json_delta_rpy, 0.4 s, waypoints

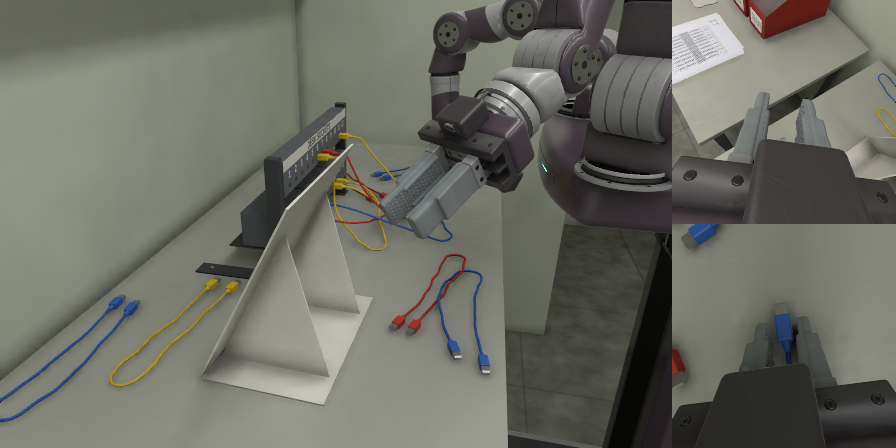R 396 -459 18, 26 -65 -72, -92 -38 1, 26. L 319 526 364, 55 64 -53, 76 -65 -1, 29. Base. Camera 263 987 563, 24 -88 -41, -97 -26 -1

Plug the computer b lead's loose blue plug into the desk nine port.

{"right": {"position": {"x": 0.1, "y": -0.6, "z": 0.3}, "rotation": {"roll": 0.2, "pitch": 0.3, "yaw": 0.0}, "grip": 0.00}, "left": {"position": {"x": 0.9, "y": -0.7, "z": 0.4}, "rotation": {"roll": 0.1, "pitch": 0.0, "yaw": 0.0}}, "base": {"forward": 0.1, "left": 0.0, "turn_left": 0.0}}
